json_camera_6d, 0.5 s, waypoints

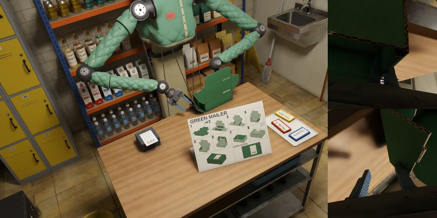R 154 -19 1889, 79 60 8, 61 -78 -14, 54. L 448 -128 2007, 41 91 4, 87 -40 29, 8. Base. Camera 2058, -15 -77 -62
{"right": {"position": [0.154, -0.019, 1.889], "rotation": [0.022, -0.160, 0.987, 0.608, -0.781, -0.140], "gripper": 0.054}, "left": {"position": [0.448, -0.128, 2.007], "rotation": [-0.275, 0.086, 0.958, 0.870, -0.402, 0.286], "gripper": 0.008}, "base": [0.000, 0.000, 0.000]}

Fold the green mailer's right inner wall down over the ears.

{"right": {"position": [0.233, -0.062, 1.911], "rotation": [0.087, -0.255, 0.963, 0.474, -0.840, -0.265], "gripper": 0.057}, "left": {"position": [0.448, -0.127, 2.008], "rotation": [-0.278, 0.085, 0.957, 0.871, -0.398, 0.288], "gripper": 0.000}, "base": [0.000, 0.000, 0.000]}
